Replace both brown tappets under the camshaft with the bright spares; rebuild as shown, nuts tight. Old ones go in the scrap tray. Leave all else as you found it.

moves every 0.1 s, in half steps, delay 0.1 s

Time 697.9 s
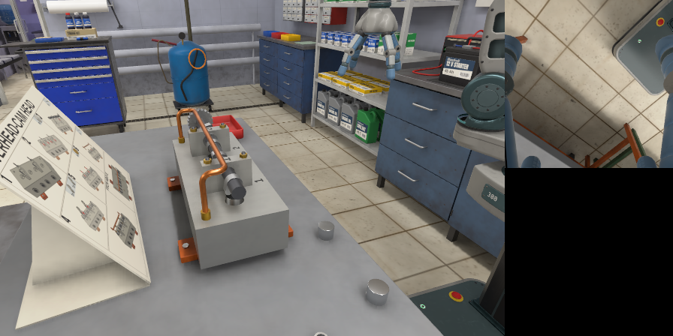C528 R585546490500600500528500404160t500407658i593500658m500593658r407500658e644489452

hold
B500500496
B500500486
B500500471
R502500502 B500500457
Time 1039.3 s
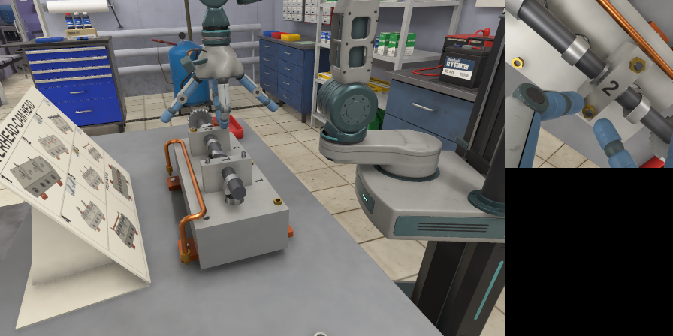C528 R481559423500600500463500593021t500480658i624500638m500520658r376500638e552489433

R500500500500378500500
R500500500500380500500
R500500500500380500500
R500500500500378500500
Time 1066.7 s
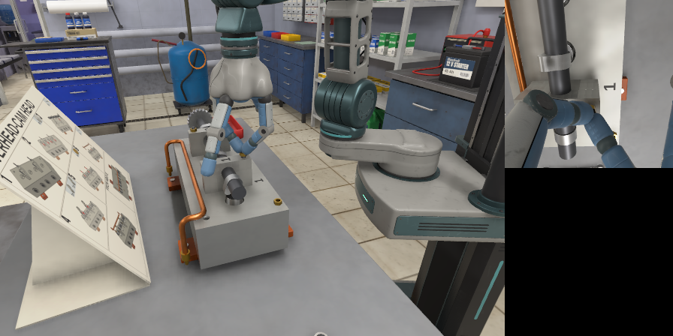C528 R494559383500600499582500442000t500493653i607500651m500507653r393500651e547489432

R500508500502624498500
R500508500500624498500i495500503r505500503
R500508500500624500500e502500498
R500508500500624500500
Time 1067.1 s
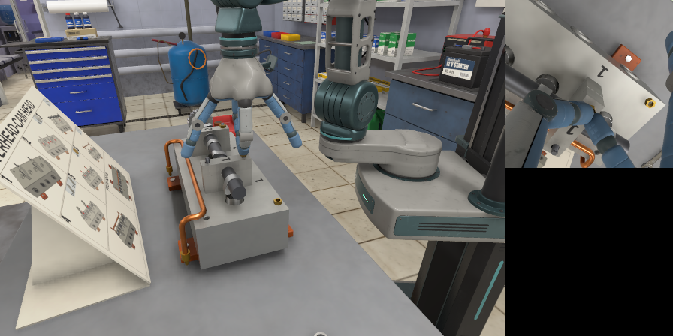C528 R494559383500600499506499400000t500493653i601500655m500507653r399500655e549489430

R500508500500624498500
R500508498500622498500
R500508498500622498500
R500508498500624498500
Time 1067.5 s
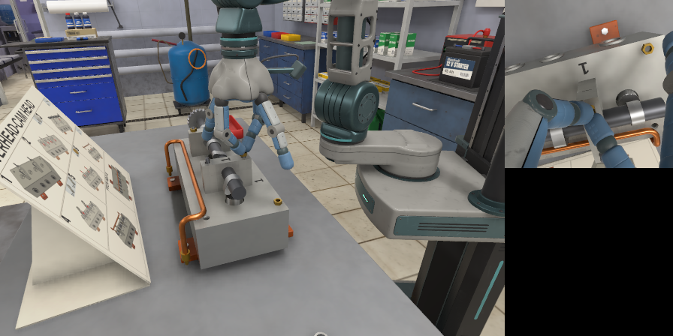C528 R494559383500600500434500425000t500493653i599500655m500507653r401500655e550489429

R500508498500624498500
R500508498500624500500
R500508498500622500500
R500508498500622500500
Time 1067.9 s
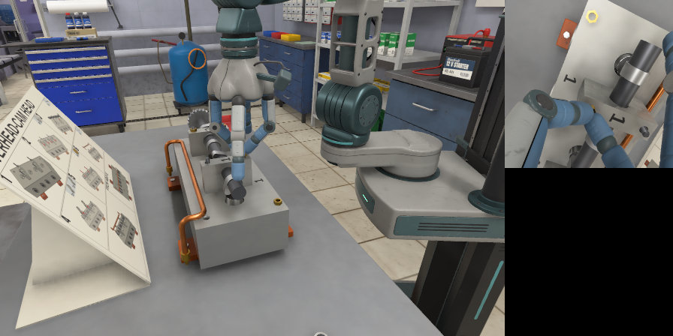C528 R494559383500600500401500516000t500493653i599500656m500507653r401500656e552489426

R498508498500624500500
R498508498500624500500
R498508498498624500500
R498508498498624500500
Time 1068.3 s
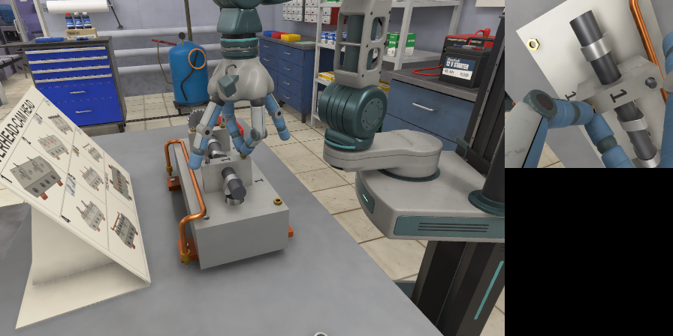C528 R494559383500600500441500581000t500493653i599500656m500507653r401500656e554489422

R498506498500624500500t500521484i503500498m500466471r497500498
R498502498500622500500t500509494i511500493m500482487r489500493e509500481
R498500500500570500500t500494502i521500486m500504501r479500486
R498498500500476500500t500488504i519500487m500512504
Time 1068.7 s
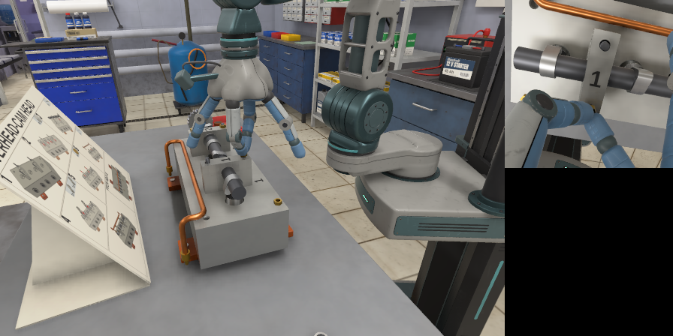C528 R494559383500600500533500594000t500493653i605500652m500507653r395500652e557489418

R498498500500406500500i514500489r486500489
R500498500500380500500t500492503i507500493m500511504r492500493
R500500500498378500500i504500496m500504502
R500500500500378500500t500499500m500502500r498500498
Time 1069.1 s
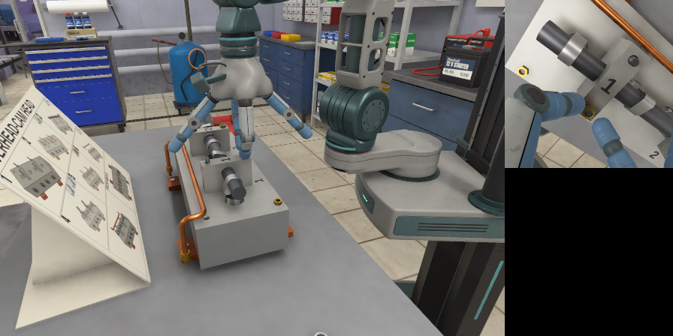C528 R494559383500600500469500595019t500481657i623500639m500519657r377500639e555489421

R500500500500378500500
R500500500500378500500
R500500502500378500500
R500500502500378500500
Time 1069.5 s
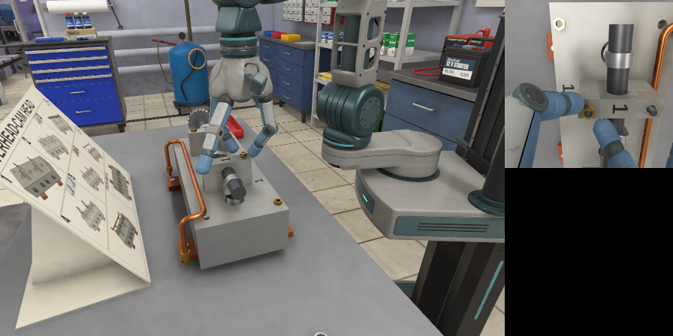C528 R494559383500600500406500535020t500480657i624500638m500520657r376500638e553489424

R500500500500378500500
R500500500500380500500
R500500500500380500500
R500500500500378500500
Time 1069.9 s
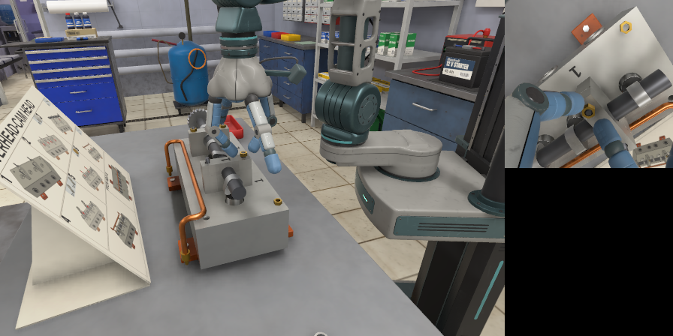C528 R494559383500600500414500449020t500480657i624500638m500520657r376500638e551489427

R500500500500378500500
R500500500500380500500
R500500500500380500500
R500500500500378500500
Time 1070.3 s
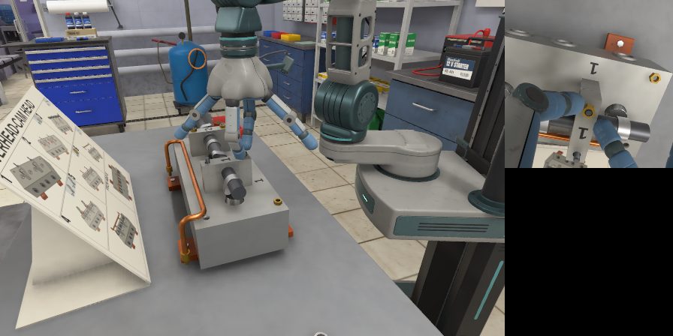C528 R494559383500600500486500401020t500480657i624500638m500520657r376500638e549489430

R500500500500378500500
R500500500500380502500
R500502500500380502500
R500504500500378500500
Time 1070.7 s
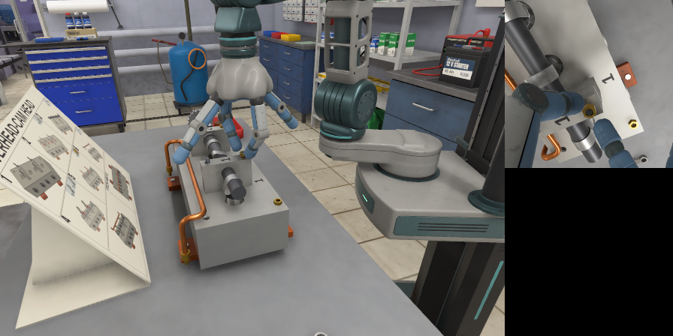C528 R494559383500600500568500427020t500480657i624500638m500520657r376500638e547489431

R500504500500378500500t500505500m500496500
R500502500500378500500
R502500502500406502500t500505500m500496500
R500500500500454502500t500505500m500496500
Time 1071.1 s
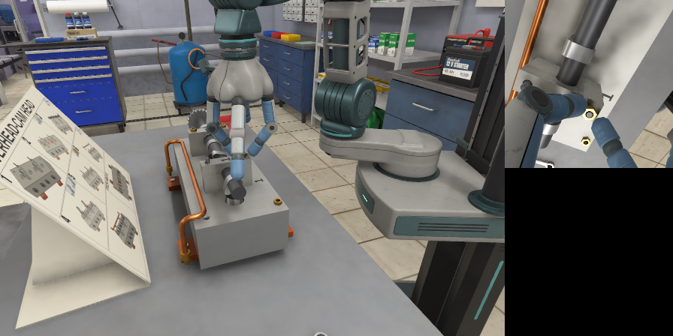C528 R494560383500600500600500506013t500485657i624500638m500517657r376500638e546490432

R500500500500488500500t500505500m500496500
Rt500499500m500496500
Rt500506496i499500501m500491495r501500501
R500500500500510500500t500519488i496500503m500473482r505500504
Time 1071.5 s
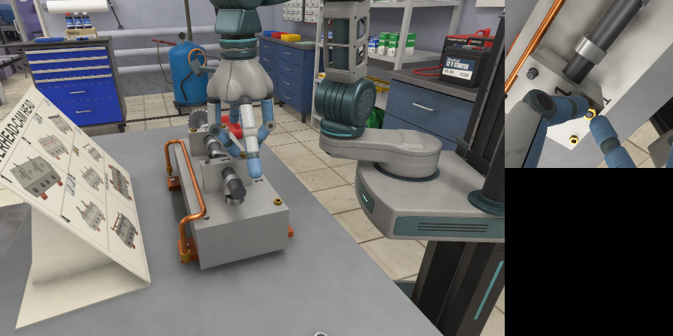C528 R494560383500600500598500518009t500486658i624500638m500514658r376500638e546490432

R500502500500550500500t500529480i494500505m500462468r507500506
R500506500500596500500t500520486i493500505m500472477r507500505
R500508500500618500500t500519487i494500505m500472477r507500505
R500508500500624500500i494500504m500471476r507500505
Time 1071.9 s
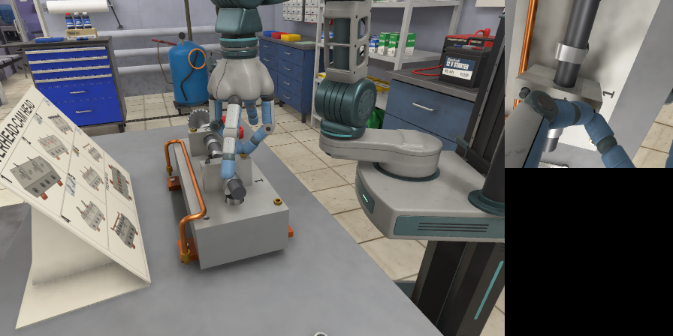C528 R494559383500600500599500483000t500493654i619500642m500507654r382500643e547489432

R500508500500624498500t500520486i495500504m500470475
R500508500500624498500t500521485i494500504m500469474r505500504
R500508500500622498500m500468473r506500504e500500498
R500508500500622498500t500522484i495500504m500468472r506500504
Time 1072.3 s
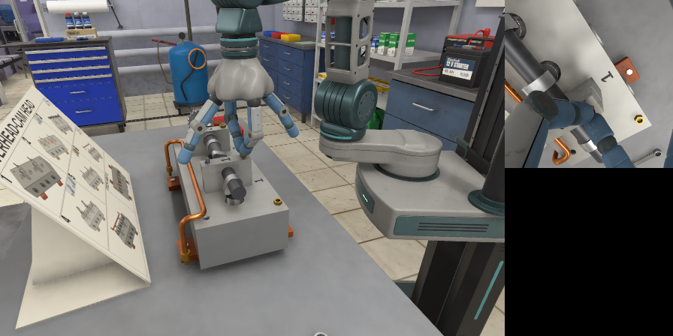C528 R494559383500600500538500408000t500493654i611500648m500507654r389500648e548489431

R500508500500622498500t500523483i495500503m500467471r507500504
R500508498500624498500i494500504m500466470r507500504
R500508498500624500500t500524482i493500504m500465469r506500503
R500508498500624500500
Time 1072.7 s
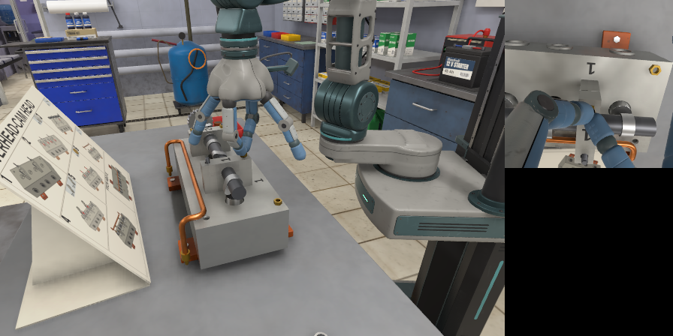C528 R494559383500600500452500412000t500493654i605500652m500507654r397500653e549489430

R500508498500622498500t500525481i494500503m500464467r503500502
R500508498500622498500t500525480m500463466r503500502
R500508498500624500500
R500508498500624500500
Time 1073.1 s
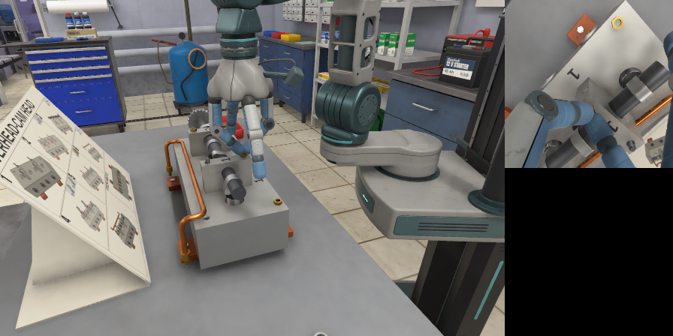C528 R494559383500600500402500483000t500493654i599500655m500507654r401500655e551489427

R500508498500622500500
R498508500500622500500
R498508500498624500500i498500501r501500500e507500490
R498508500498624500500
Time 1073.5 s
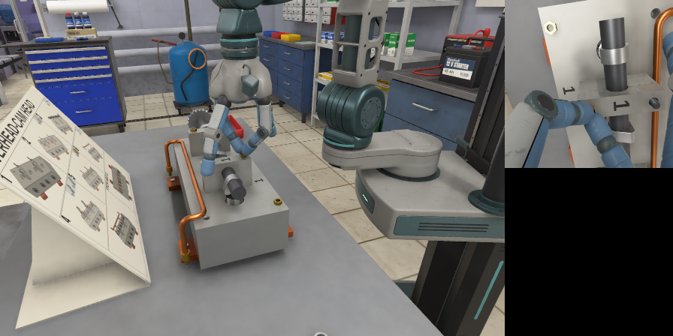C528 R494559383500600500425500566000t500493654i599500655m500507654r402500656e553488424

R498508500500624500500
R498506498500624498500t500525481i500500501m500464467
R498504498500622500500t500517488i507500497m500473478r493500496
R500500500500606500500t500501498i517500490m500493495r485500492
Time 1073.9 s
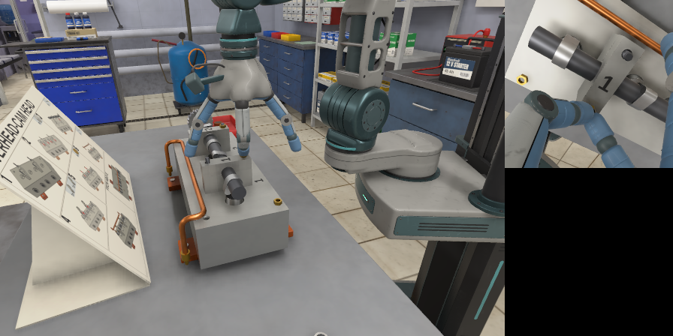C528 R494559383500600500505500600000t500493654i598500656m500507654r403500656e555489421

R500498500500524500500t500489503i519500487m500510503r477500486
R500496500500434500500t500487504i515500490m500513504r484500489
R498496500500388502500t500487504i513500490m500515505r487500490
R500500500500378502500t500495502m500507503r493500494
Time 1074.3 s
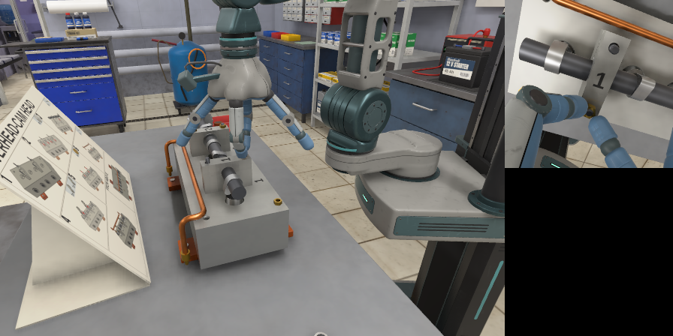C528 R494559383500600500503500600014t500483657i617500644m500516656r382500643e556489419

R500500500500378500500m500502501
R500500500500378500500t500501500r498500498
R500500500500378500500i501500499
R500500500500378500500
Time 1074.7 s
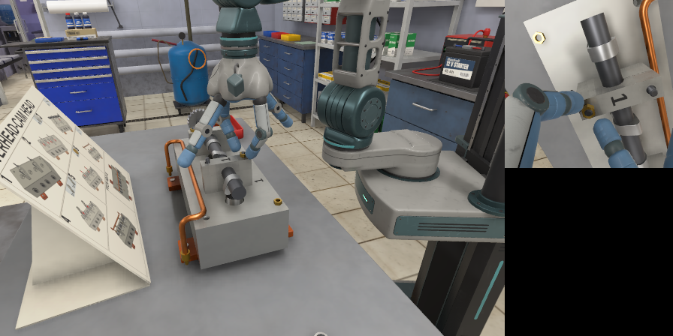C528 R494559383500600500423500564021t500480658i623500639m500520658r376500638e554488423

R500500500500378500500
R500500500500380500500
R500500500500380500500
R500500500500378500500
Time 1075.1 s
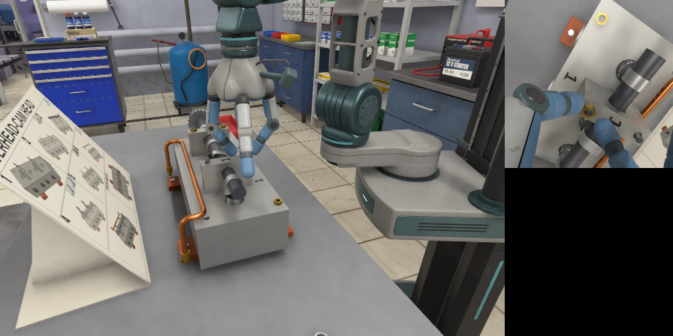C528 R494559383500600500402500481021t500480658i624500638m500520658r376500638e552489427

R500500502500378500500
R500500500500378500500
R500500500500380500500
R500500500500380500500
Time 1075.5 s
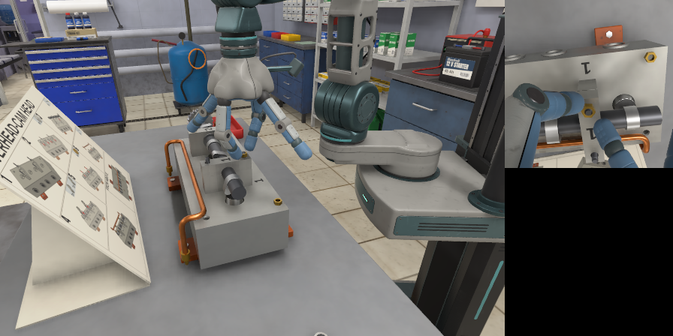C528 R494559383500600499455500411021t500480658i624500638m500520658r376500638e550489429

R500500500500378502500
R500500500500378502500
R500500500500380502500
R500500500500380500500
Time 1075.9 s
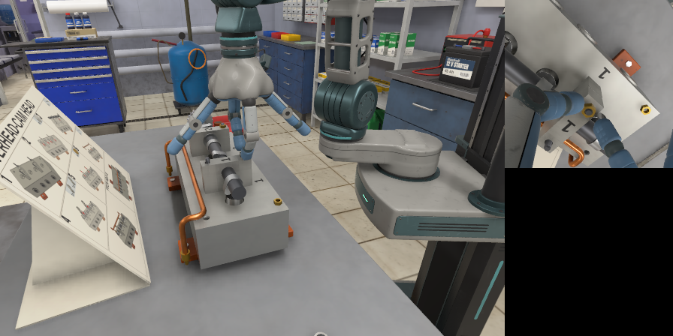C528 R494559383500600500541500409021t500480658i624500638m500520658r376500638e548489431

R500502500500378500500
R500504500500378502500t500505500m500494500
R500504500500378502500
R500502500500388502500t500506500m500494500
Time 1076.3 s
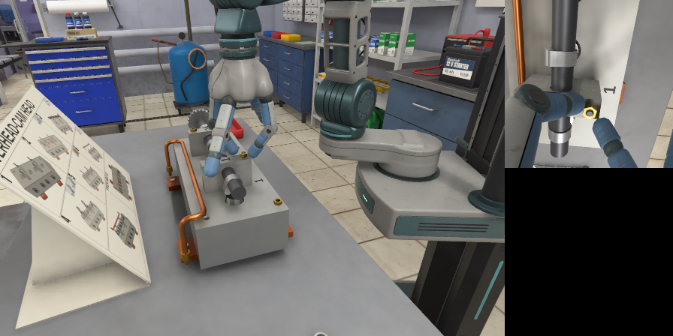C528 R494560383500600500597500475016t500483658i624500638m500518658r376500638e547489432

R500500500500428500500t500506500m500494500
Rt500506500m500499500
Rt500506497m500490495
Rt500506495i498500502m500488493r502500502
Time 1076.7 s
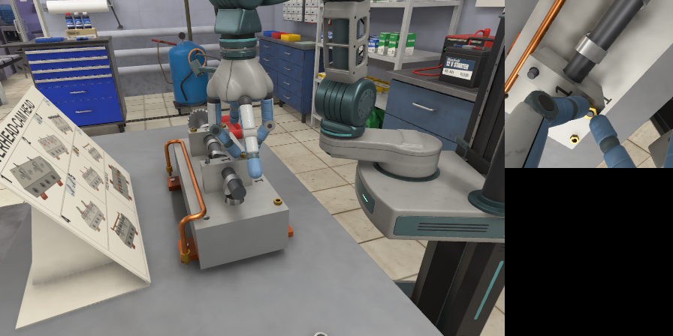C528 R494559383500600500598500518008t500488659i624500638m500515659r376500638e546490432

Rt500504497m500490495r503500502
R500504502500526500500i497500502r503500502
R500506500500574500500t500501499r503500502
R500508500500610500500t500502499i498500502m500495498r504500503
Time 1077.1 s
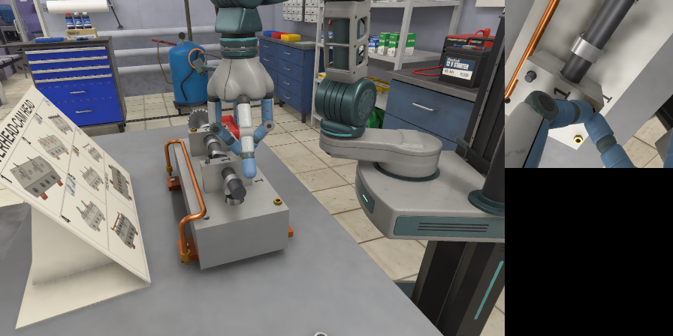C528 R494559383500600499600500504000t500492655i621500641m500507655r379500641e547489432

R500508500500622498500t500503499i496500504m500494497r502500502
R498508500500624498500t500503499m500494497r502500502e498500498
R498508500502624498500t500504498i498500502m500493495r503500502
R500508500502624498500i501500499m500491495r504500503
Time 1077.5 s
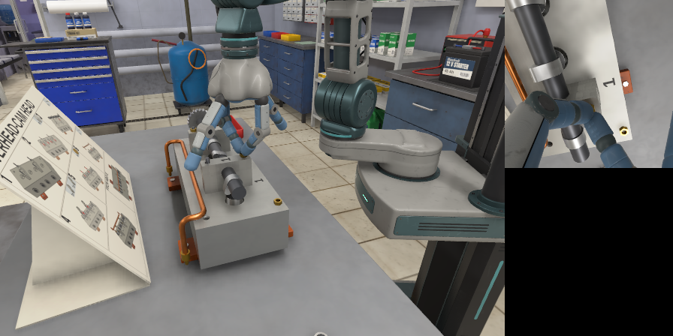C528 R494559383500600499567500426000t500493655i618500644m500507655r382500643e547489432

R500508500500624498500t500505497i501500499m500490494
R500508500500622500500t500506497m500489494r502500502
R500508500500622500500m500488493r502500502
R500508500500624498500t500507496i497500502m500487492
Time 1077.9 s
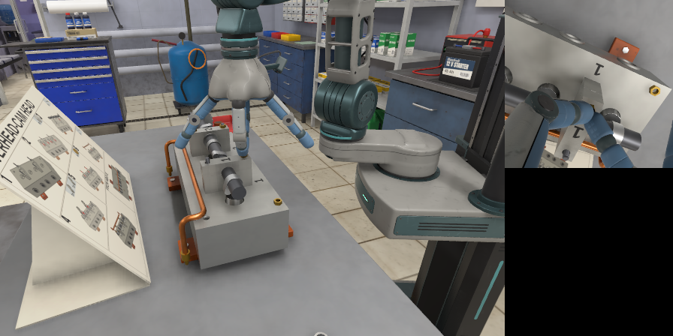C528 R494559383499600500484500401000t500493655i618500643m500507655r385500646e548489431

R500508500500624498500t500508496i496500503m500486491r502500501
R500508500500624498500t500509495i495500503m500484490r502500501
R500508500500624498500i495500503m500483489r502500501
R500508498500622500500t500510494i496500503m500482488
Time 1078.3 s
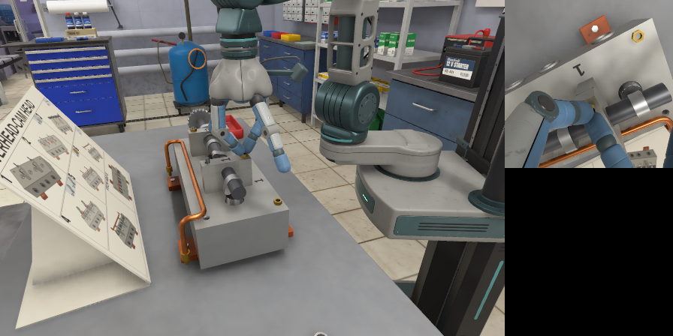C528 R494559383500600500413500451000t500493655i614500646m500507655r388500647e550489428

R500508498500622500500
R500508498500624500500t500511493i498500502m500480487r502500501
R500508498500624500500t500512493i498500501m500479486e505500490
R500508498500622500500t500513492i498500501m500478485r502500502
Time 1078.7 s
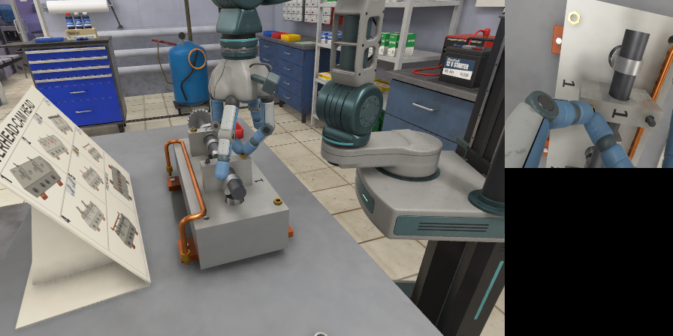C528 R494559383500600500407500538000t500493655i611500649m500507655r390500648e552488426

R500508498498622500500
R500508498498624500500t500514491i498500501m500476483r502500501
R498508498500624500500
R498506498500624498500t500513492i501500500m500478485r500500499
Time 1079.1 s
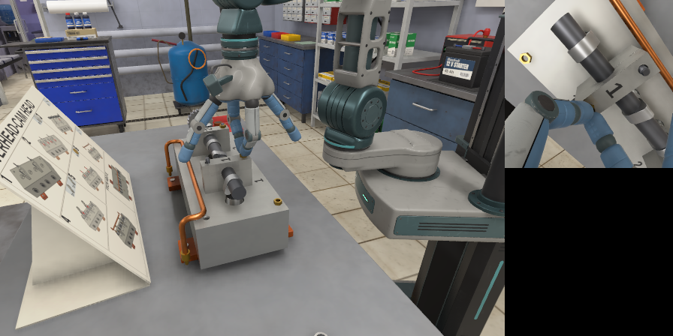C528 R494559383500600500472500596000t500493655i608500650m500507655r392500650e554488423

R498502498500622500500t500503497i507500495m500491493r493500495
R498500498t500492502i513500491m500507501r486500490
R498496498500476502500t500488503i513500490m500513503r486500490
R498496500498404500500t500486504i510500492m500514504r490500492
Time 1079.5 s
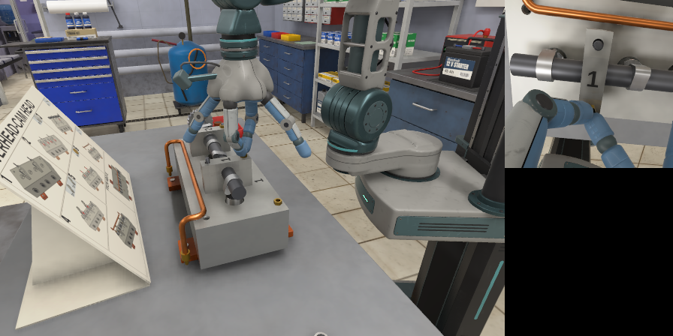C528 R494559383500600500532500595000t500490655i617500644m500509654r383500644e556489419

R500498502500380500500t500493502
R500500502500378500500t500498500m500504501
R502500500500378500500t500501500m500501500
R500500500500378500500m500499500
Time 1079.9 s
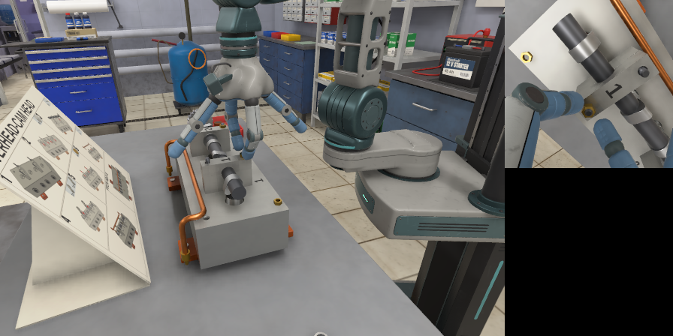C528 R494559383500600500449500586022t500480657i623500639m500520658r376500638e554488422

R500500500500378500500
R500500500500378500500
R500500500500378500500
R500500500500380500500
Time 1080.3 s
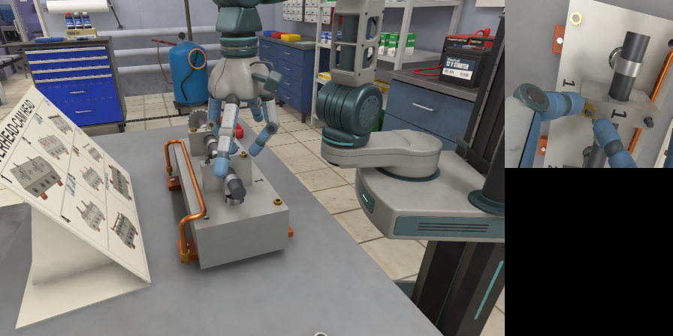C528 R494559383500600500401500513020t500480658i624500639m500520658r376500638e552488426

R500500500500380500500
R500500500500378500500
R500500500500378500500
R500500500500380500500
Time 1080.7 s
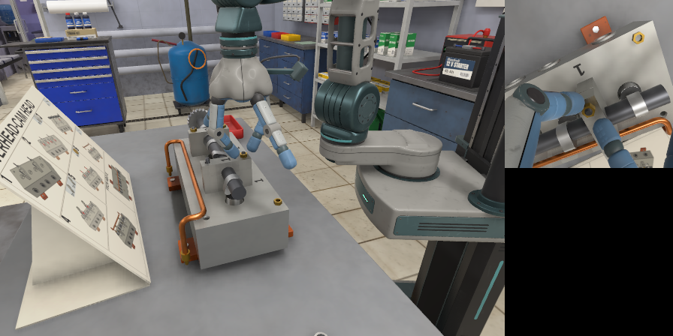C528 R494559383500600500428500431020t500481658i624500639m500520658r376500638e550489428

R500500500500380500500
R500500500500378500500
R500500500500378502500
R500500500500378502500
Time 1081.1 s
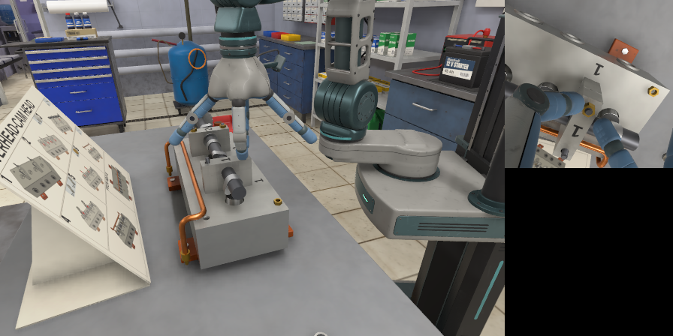C528 R494559383500600500509500400020t500481658i624500639m500520658r376500638e548489430

R500500500500380500500
R500502500500380500500
R500504500500378500500
R500504500500378502500t500505500m500494500
